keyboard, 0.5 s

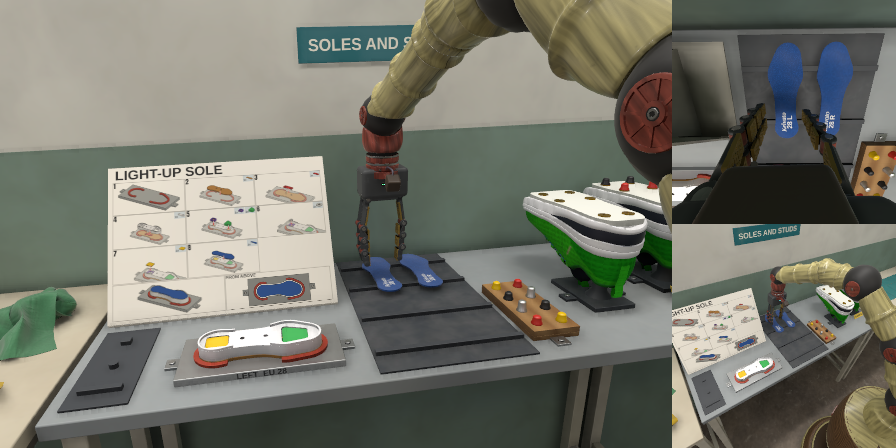R 83 331 858, -1 100 3, 98 0 18, 58. Base. Camera 1202, -1 30 95, 100 4 0

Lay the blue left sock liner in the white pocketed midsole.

> d2 f3 w4 k1
